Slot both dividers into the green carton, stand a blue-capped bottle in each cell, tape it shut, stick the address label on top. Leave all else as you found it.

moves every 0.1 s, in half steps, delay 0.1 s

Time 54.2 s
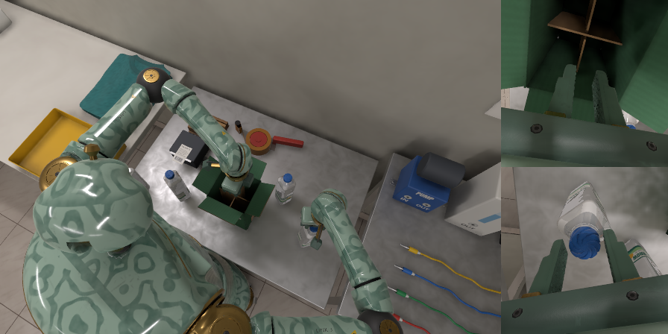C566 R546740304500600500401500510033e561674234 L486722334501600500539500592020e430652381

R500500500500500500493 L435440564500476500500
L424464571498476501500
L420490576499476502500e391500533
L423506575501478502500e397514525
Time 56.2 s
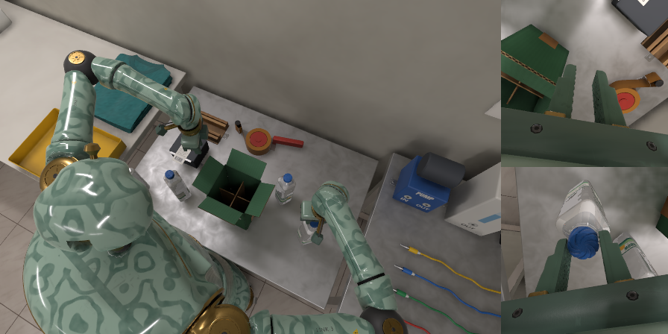C566 R544726307499600500400499506031e562667236 L450724368501600499499501600020e381656390

R478386531499486498500 L436568561502478499500
R476386532499488498500 L435568564500478500500
R474386532499488498500 L436566561500476500500
R473388530500486500500 L447554548502480501500
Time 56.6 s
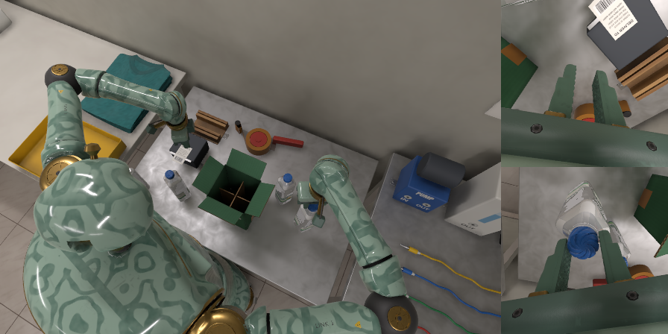C566 R539705312500600500400500498031e562657242 L437737380501600499484501599020e369662387

R473390530502486499500 L468534534502488501503
R474390534502486499500 L513506517500494500500
R470394540499488498500 L556480507500498500519
R460408551499488498500 L585462501
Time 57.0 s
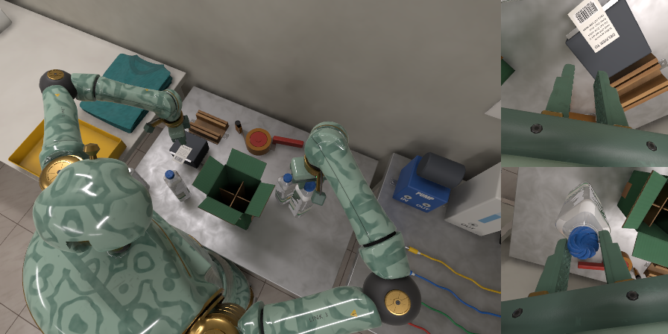C566 R532680320500600499401500486031e556638253 L437741386500600499476501597042e368665387

R449426564502486499500 L600456501500500500518
R439450577502486499500 L606456499
R433470581502488499500e451486586 L604456500
R444486568502490499500 L591460499
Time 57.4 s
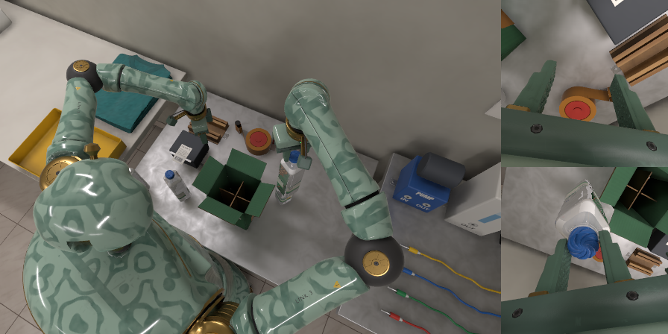C566 R520668336500600499403500477031e546630270 L459732387500600499476501597060e388661391

R462496548502492499500 L574466498
R480498524 L545478498
hold
hold
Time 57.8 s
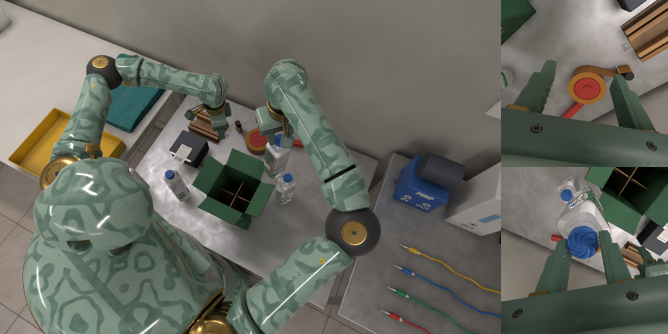C566 R515668342500600500404500473031e541630277 L470728387500600499476500597060e398659391

hold
hold
hold
hold
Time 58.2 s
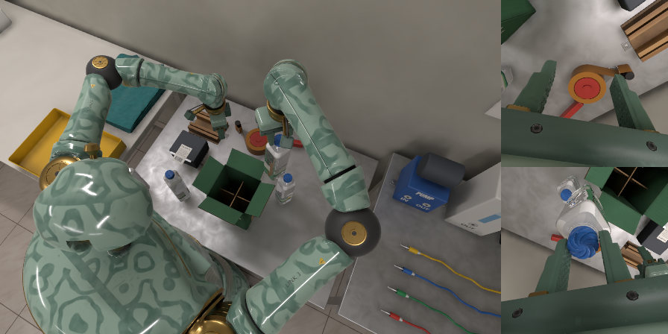C566 R515668342500600500404500473031e541630277 L469728387500600500476500597060e398659391

R501498498
hold
hold
hold
B499498503
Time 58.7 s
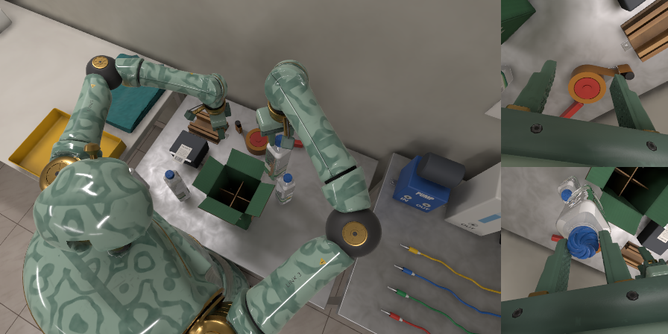C566 R515669342500600500404500473031e542631277 L469728387500600500476500597060e398659391

B495493513
B489485528
B484477542
B480470554
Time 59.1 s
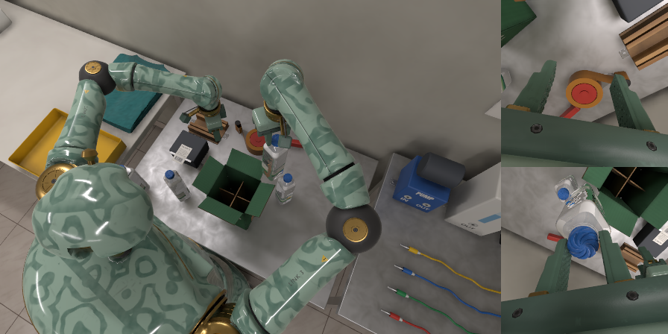C566 R512669342500600500405500468031e542631278 L464728385500600499471501596060e394659386

R498494494 B477464564
B475460571
B474459574
B474459574
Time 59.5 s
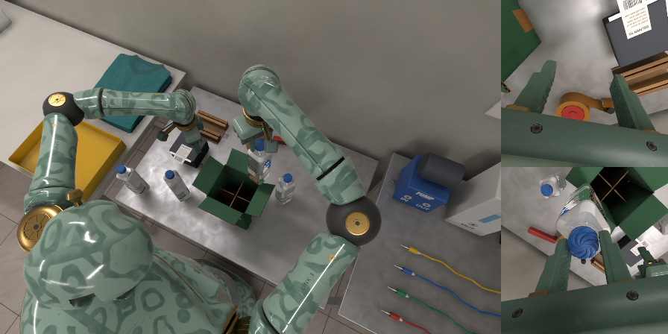C566 R499669338500600500415500448031e543631282 L443728369500600500450500587060e373659353

B475461570
B477465563
B481471553
B485478541
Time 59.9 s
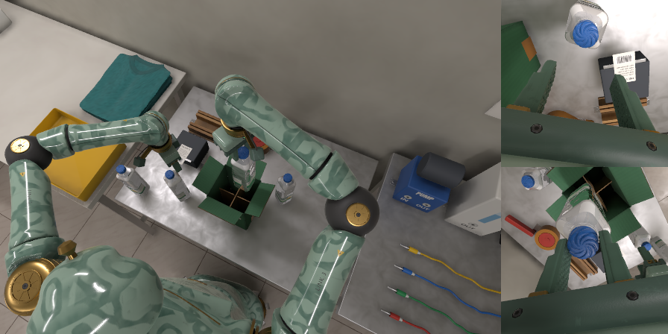C566 R489668332500600500426500433031e542631286 L428728352500600500435500576060e363659324

B490486527
B495494512
hold
hold
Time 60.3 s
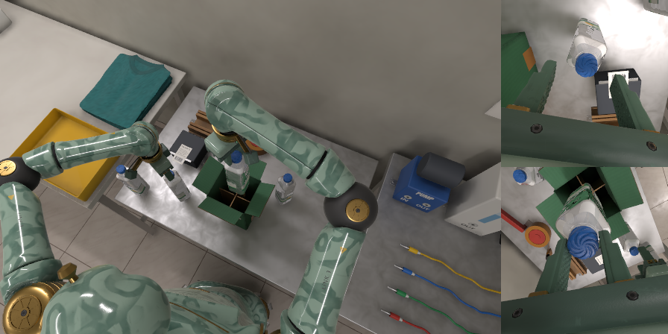C566 R487668331500600500429500429031e542631287 L425728348500600500431500573060e361659316

hold
hold
hold
hold
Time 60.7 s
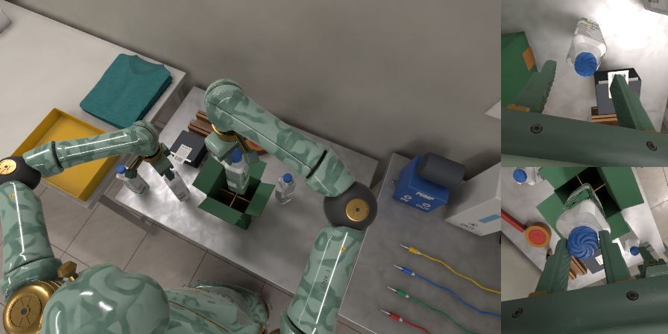C566 R487669331500600500429500429031e542631287 L425728348500600500431500573060e361659316

hold
R511526516500502500500
R519556532500504500500
R521570530500504500500
R514566515
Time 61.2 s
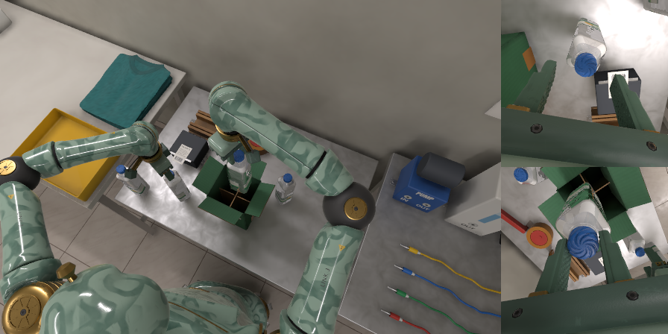C566 R489677335500600500428500431031e543638290 L425728348500600500431500573060e361659316

R516560504
R521556502
R519554503
R513552503
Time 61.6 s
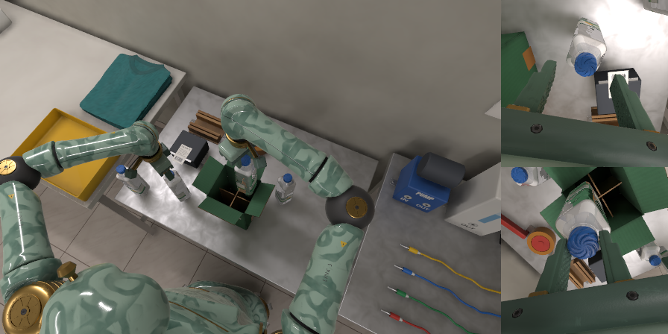C566 R493690337500600501428500431031e548647290 L425728348500600500431500573060e361659316

R506552500
R501554498e507544502
R499568496
R497584497498500501500
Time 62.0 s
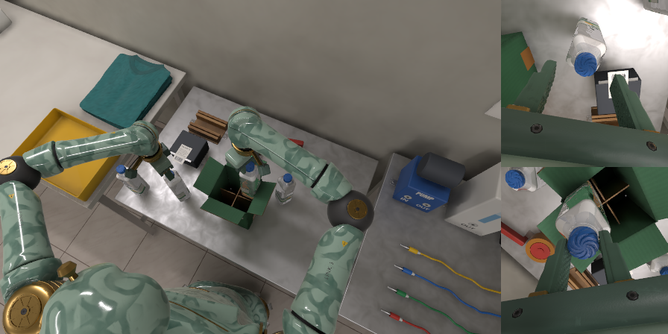C566 R494703338500600501428501431031e549657291 L425728348500600500431500573060e361659316

R497594497
R495598497
R495596497500500500500
R497590497
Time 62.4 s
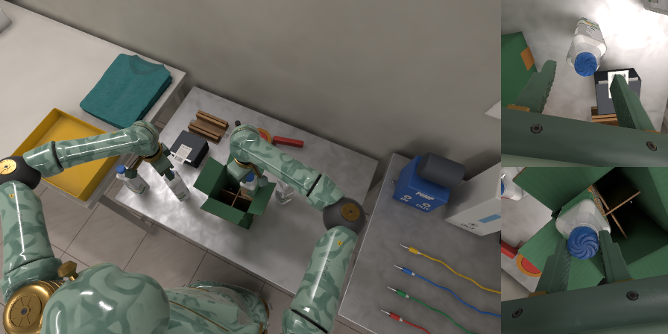C566 R493724338500600500428500431031e548671291 L425728348500600500431500573060e361659316

R497570497
R497550497500500500510
R499524498500500500507
hold
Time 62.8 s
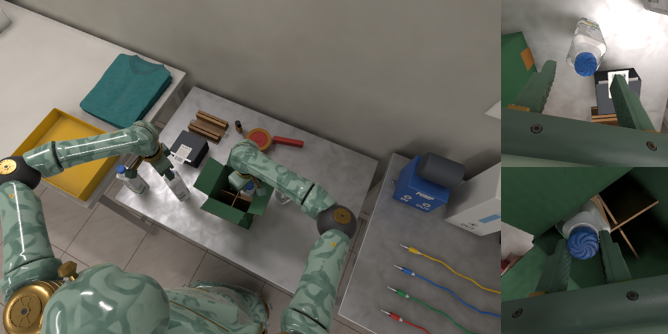C566 R493738338500600501428501431040e547678290 L425728348500600500431500573060e361659316

R501504498
hold
hold
hold
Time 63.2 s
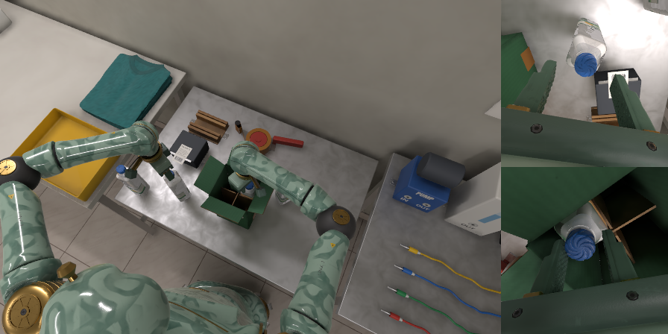C566 R493738337500600501428501431038e547678290 L424728348500600500431500573060e361659316

R501474498 L505530509500500500494
R502440499498502501500 L509560516
R501408502498506501500 L508566512500500500493
R504396501500512500508 L504550505
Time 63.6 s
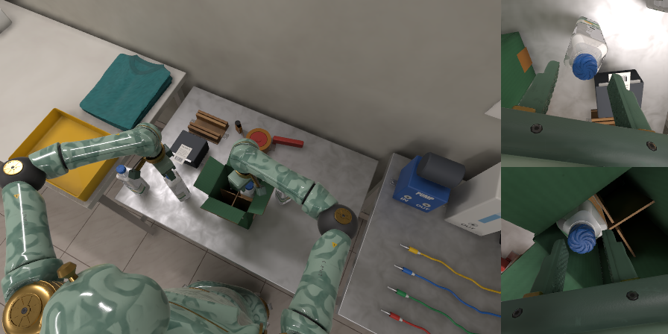C566 R493730337500600500427500432038e548671291 L426736350500600499431501573047e364665317

R533412499500516500500 L500526500502500499493
R568444500500520500508e545470475 L499508498
R596484502500522500500 L501500498500500500493
R607512503498522501505
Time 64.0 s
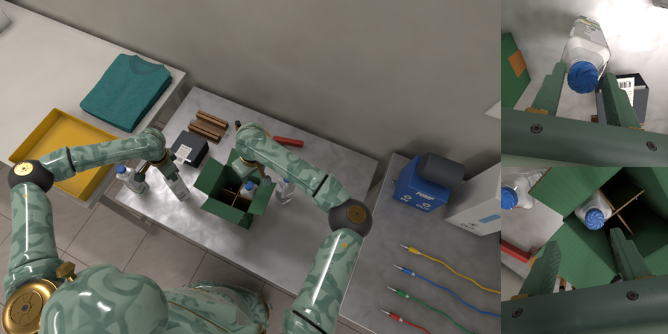C566 R502715338500600501419500441055e556663287 L426741350500600500431500573033e364667317

R609532503498522501500 L500498500500500500493
R602540502500520500500
R577550501500518500500
R546552502499514498500
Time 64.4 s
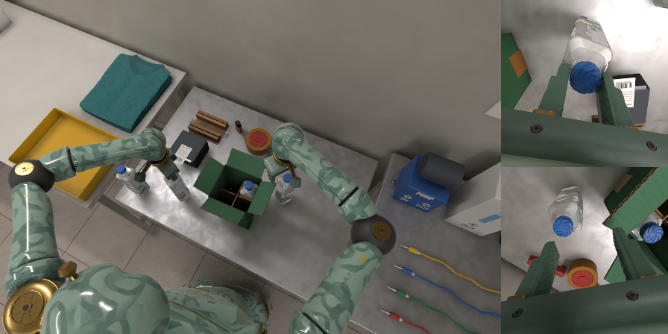C566 R525722339499600500411499455060e566668279 L426741350500600500431501573032e364667317

R519534501501508498500 L498498501500500500493
hold
R499498498
R501498498500500500500
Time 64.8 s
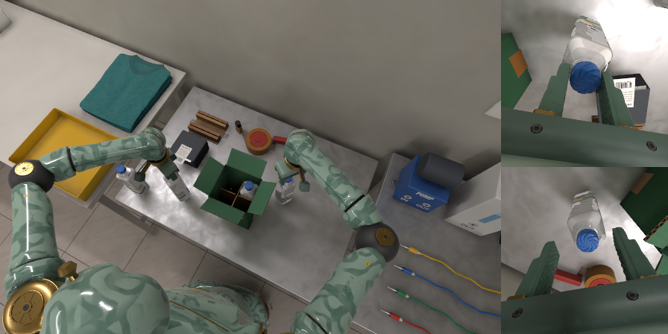C566 R528728340500600500409500459060e567671278 L426741350501600499431501573032e364667317

L501494498
R500500500 L503466497501498502500
L507432496500496500500
L515402494502492499500
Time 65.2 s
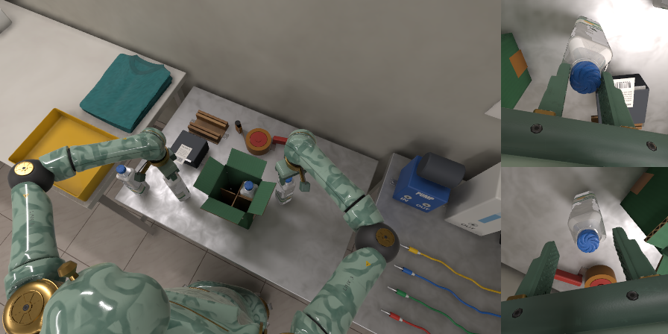C566 R529728340500600500409500459060e567671278 L426737350500600500431500572032e364663317

L522388490500488500500
R499498498 L526382489500486500500
L526382489500484500500
L525384487501484502500
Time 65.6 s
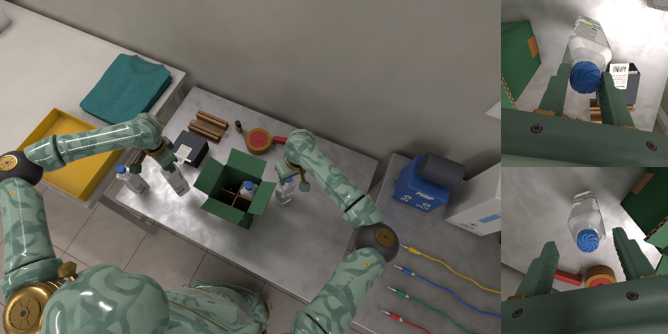C566 R529728340500600500409500459060e567671278 L430717349501600500425501567032e365653317

L525384487499486502500
L528384488498486501500
L528384488500486500500
L530386488500486500500
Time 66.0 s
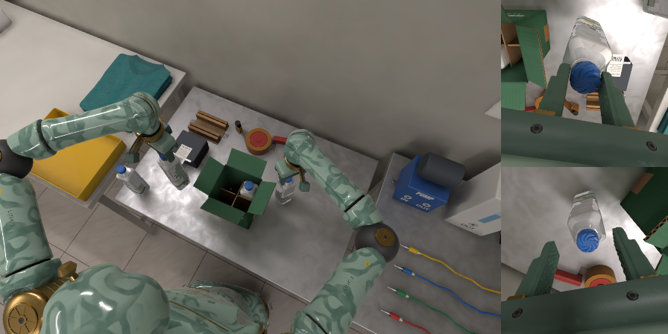C566 R529728340500600500409500459060e567671278 L436691346500600499417501556032e371634315

L535390484500486500500
L554410477500486500500
L572434469501486502500
L591468462500486500500
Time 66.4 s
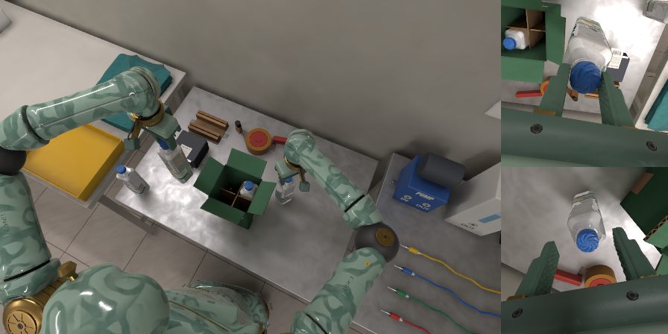C566 R528728340500600500409500459060e567671278 L446670343500600499412500547032e383621312

L602494457500486500500
L605504454500486500500
L602502455500486500500
L591500460502486499500
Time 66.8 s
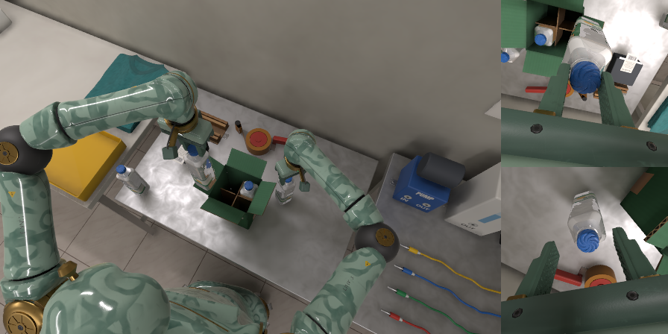C566 R529728340500600500409500459060e567671278 L465669336500600499408500539032e397618311

L574498467502490499500e569510495
L543498482500494500500
hold
hold
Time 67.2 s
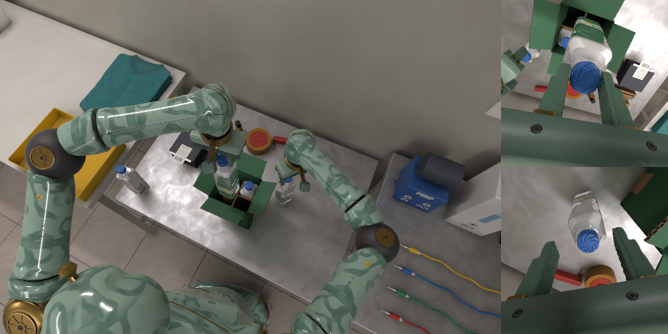C566 R529728340500600500409500459060e567671278 L481669329500600500405500532032e411619310

hold
hold
hold
L498512530500498500500
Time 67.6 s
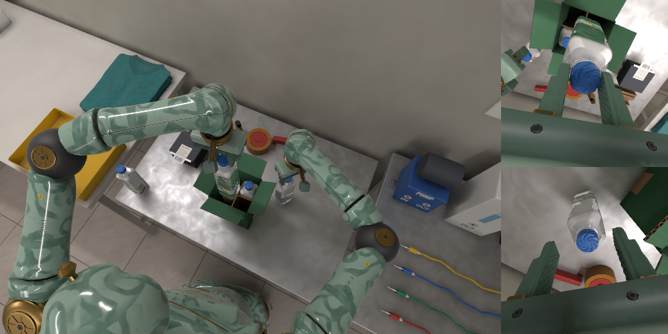C566 R529728340500600500409500459060e567671278 L481669330500600500405500532032e411619310

L496530561500496500500e510542522
L496544568500494500500e510556528
L497548555
L495552535502498499500
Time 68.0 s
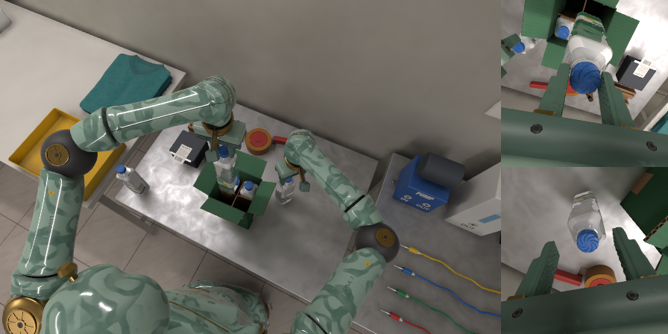C566 R529728340500600500409500459060e567670278 L480677341500600499404500529032e413629315

L495554518502498499500
L492554515
L491552519
L494550514
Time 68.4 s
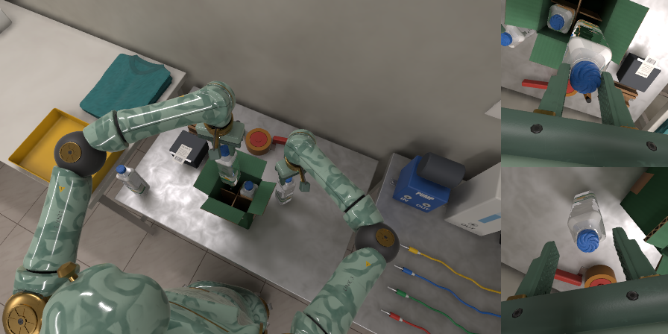C566 R529728340500600500409500459060e567670278 L478689346500600500404500528032e411637318

L497548505
L498548499
L499552496
L499568496
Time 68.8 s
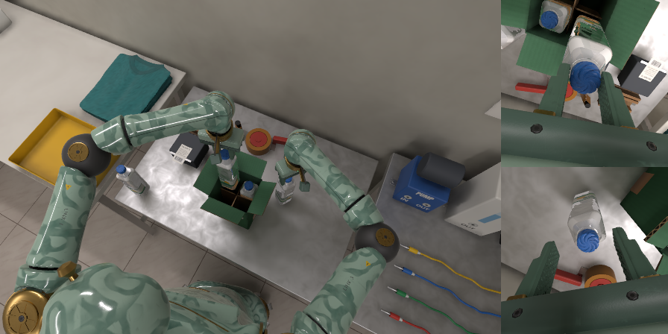C566 R529728340500600500409500459060e567670278 L478701348500600500404500528032e411643320

L501584496
L501594496
L500594494
L500588494
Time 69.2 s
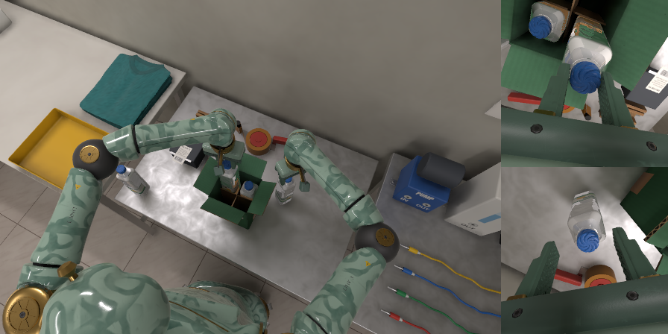C566 R529728340500600500409500459060e567670278 L478720347500600500404500528032e411655322

L501580496
L501564496
L501548498500498500510
L499522498500498500507
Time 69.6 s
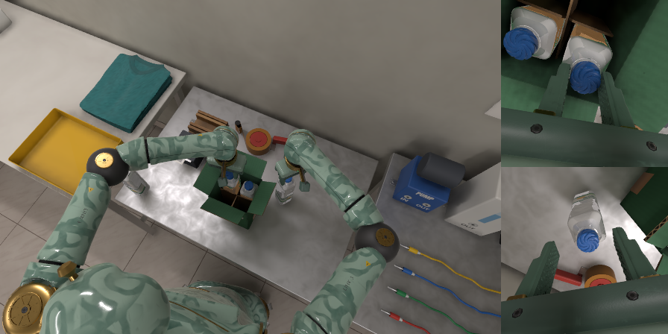C566 R529728340500600500409500459060e567670278 L478736347500600500404500529032e412664322

hold
L498500499
hold
hold
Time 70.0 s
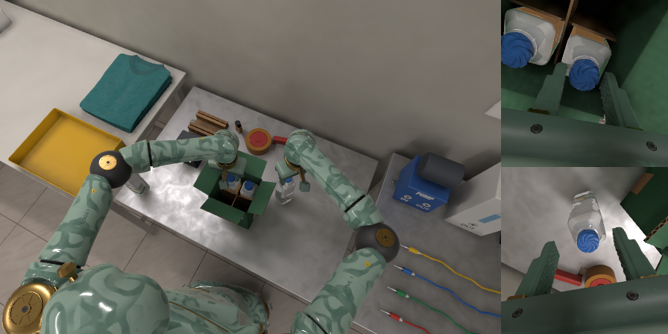C566 R529728340500600500409500459060e567670278 L478738347500600500404500528038e413665322

hold
R493526519500500500494 L498478499
R487554537 L496452499
R488562530500500500493 L488424501500502500500
R496552514 L474406503
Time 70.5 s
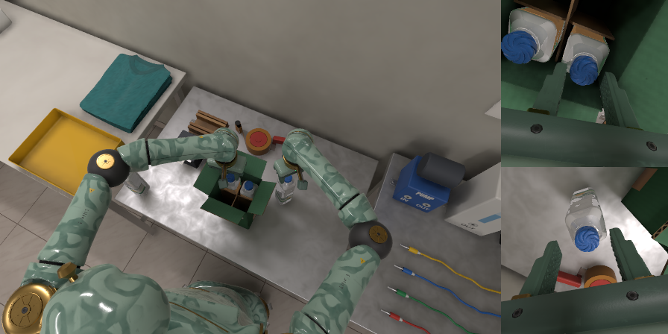C566 R527734344500600500409500459054e563674281 L478734346500600500404500528038e412662322

R499528502502500499493 L447410504
R499510498 L422428505e422442503
R498500499500500500493 L403454509500506500500e405462502
L393478509500512500503
